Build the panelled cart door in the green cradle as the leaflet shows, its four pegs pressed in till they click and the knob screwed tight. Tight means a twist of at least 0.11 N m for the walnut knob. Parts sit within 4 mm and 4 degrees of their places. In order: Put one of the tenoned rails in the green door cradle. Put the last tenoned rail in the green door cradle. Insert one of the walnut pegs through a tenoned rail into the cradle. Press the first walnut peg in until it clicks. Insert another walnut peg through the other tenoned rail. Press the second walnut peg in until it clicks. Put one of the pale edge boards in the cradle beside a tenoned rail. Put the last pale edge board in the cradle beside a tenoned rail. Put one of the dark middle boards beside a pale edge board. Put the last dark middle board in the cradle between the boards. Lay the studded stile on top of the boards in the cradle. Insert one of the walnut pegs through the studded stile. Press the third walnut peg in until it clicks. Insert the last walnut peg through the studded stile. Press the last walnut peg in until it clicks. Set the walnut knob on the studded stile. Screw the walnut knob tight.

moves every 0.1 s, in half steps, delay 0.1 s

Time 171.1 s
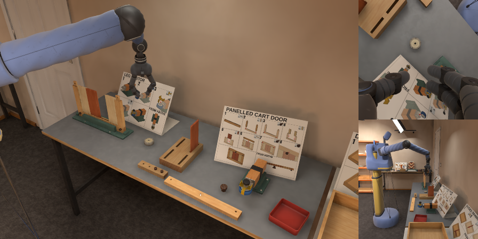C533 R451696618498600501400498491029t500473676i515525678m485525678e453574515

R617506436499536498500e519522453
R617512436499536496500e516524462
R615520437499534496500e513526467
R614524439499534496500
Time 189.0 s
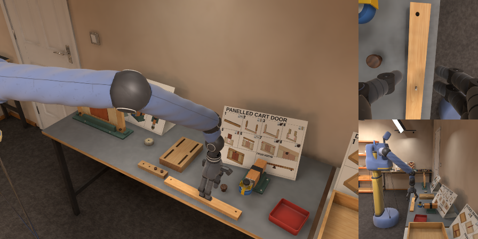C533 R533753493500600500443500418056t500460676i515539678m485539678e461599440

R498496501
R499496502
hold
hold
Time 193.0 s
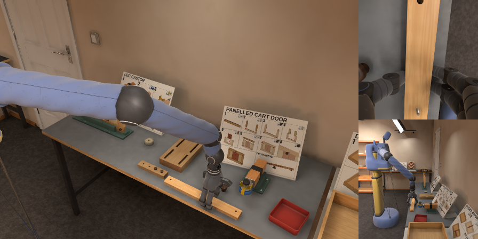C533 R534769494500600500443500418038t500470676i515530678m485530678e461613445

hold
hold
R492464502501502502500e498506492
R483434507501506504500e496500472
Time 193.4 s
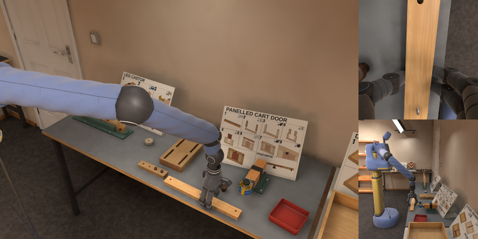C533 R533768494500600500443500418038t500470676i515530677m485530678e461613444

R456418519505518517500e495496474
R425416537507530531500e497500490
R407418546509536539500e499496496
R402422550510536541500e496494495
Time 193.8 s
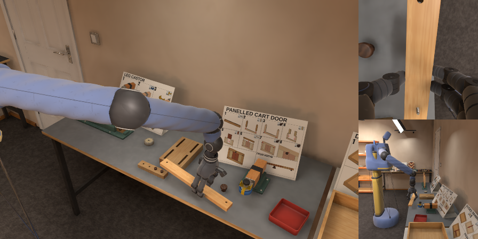C533 R522752499486599505431494428038t500470676i515530677m485530678e460610436

R400426548511538543500e498496492
R396432549511538543500e496500487
R392442551511538543500
R386454552511538545500
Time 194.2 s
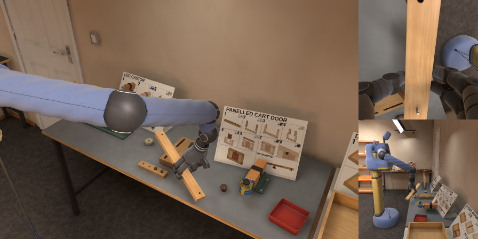C533 R498736511461589521417475451038t500470676i515530677m485530678e457608426

R382468553513540544500
R381478556513540544500
R380488554512538542500
R378496555514538542500
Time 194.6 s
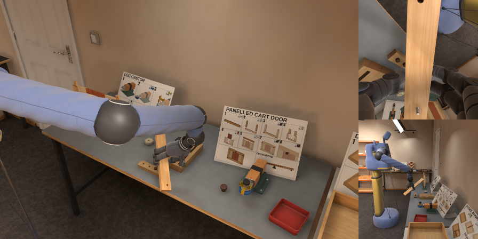C533 R476732522446575539416455470038t500470676i515530677m485530678e455610418

R376500553514538542500
R374500554514538542500
R375498556514538540500
R376500553514540540500
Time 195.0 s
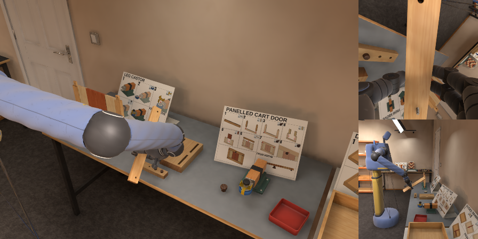C533 R451732535440555559426434487038t500470676i515530677m485530678e450613408

R374504554514540540500e493522490
R374508554514540540500e501534512
R377516555514542540500
R376528553514542540500
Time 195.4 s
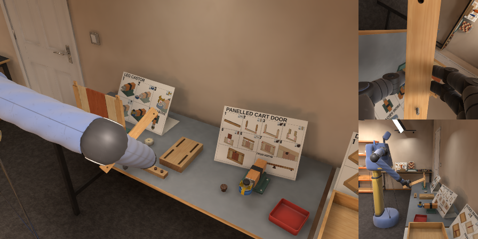C533 R425733548447534578446416499038t500469676i515530677m485530678e449617406

R377540551514540540500
R377546551514540540500
R381552550513540538500e487640570
R385556548513540538500e474654574
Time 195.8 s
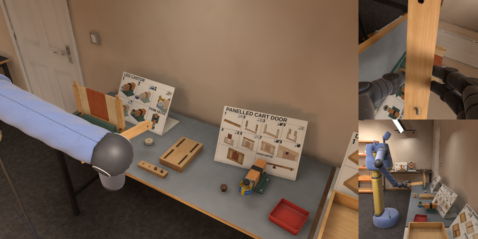C533 R398743561467512594476403504038t500469676i515530677m485530678e449643420

R395560546510538535500e458660569
R399564540509534531500
R431568527508524521500
R467572510505512509500
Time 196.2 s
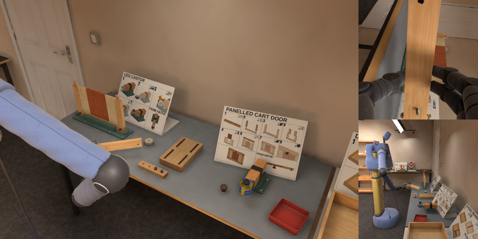C533 R381755569486502599497400501038t500469676i515530677m485530678e442667430

R490550501
R496520499
hold
hold
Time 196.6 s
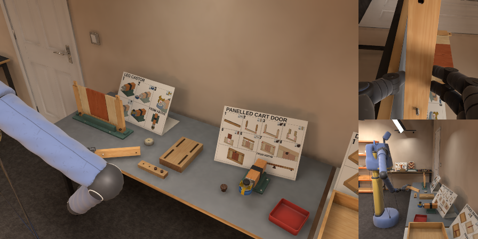C533 R380764570489500599500400500038t500469676i515530677m485530677e435679434

hold
hold
hold
R498500501
hold
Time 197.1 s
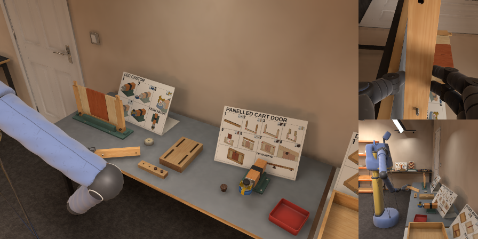C533 R379764570489500599500400500038t500469676i515530677m485530677e435679434

hold
R498496499
hold
R498498499
R496502499
R496506501501500498500e498506509
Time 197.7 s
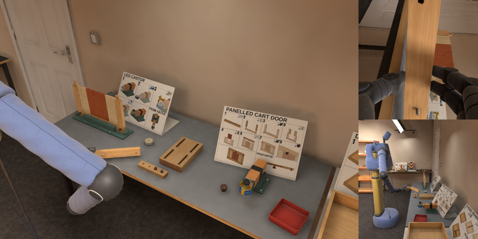C533 R379765570489500599500400500038t500469676i515530677m485530677e435680434

R498508501e497508509
R498506501e495508506
R498506499502500499500e494508502
R498506499e495508504
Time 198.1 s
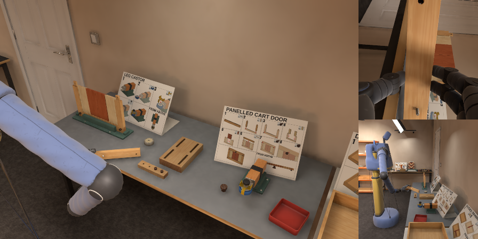C533 R379767570489499599499400499038t500469676i515530677m485530677e434682435

R498506499
R498504499
R498504499
R498504501
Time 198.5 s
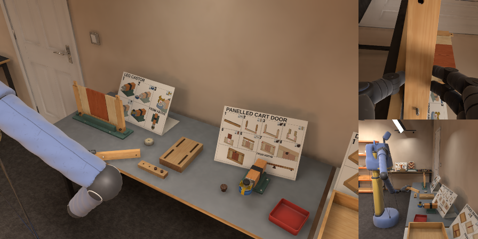C533 R379769569489499599499400499038t500469676i515530677m485530677e433683436

R498504501
R498496499
Rt500521493i500481494m500481494
R498496501
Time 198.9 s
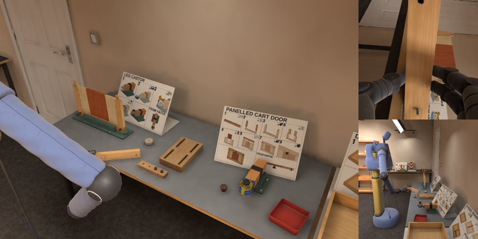C533 R379769569489499599499400499038t500470676i515530678m485530677e433683436

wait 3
Rt500517495i500485496m500485496
Rt500507498i500494499m500494499
Rt500499500i500501500m500501500
Rt500498500i500502500m500502500
Rt500498500i500503500m500503500
Rt500497500i500504500m500504500
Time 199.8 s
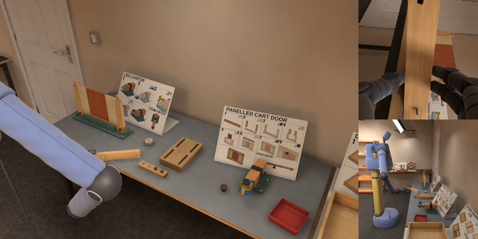C533 R379769570489499599499400499042t500467676i515532678m485532678e433683436

Rt500489500i500510500m500510500
Rt500488500
Rt500492500i500507500m500507500
hold
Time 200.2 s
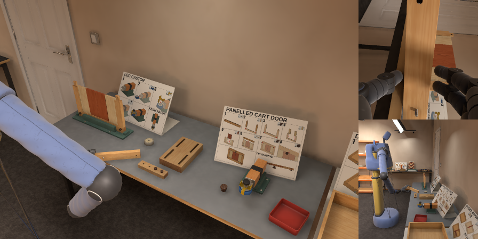C533 R379769570489499599499400499062t500456676i515541678m485540678e433683436

R497498497
R501498481
R502498464
R503498455
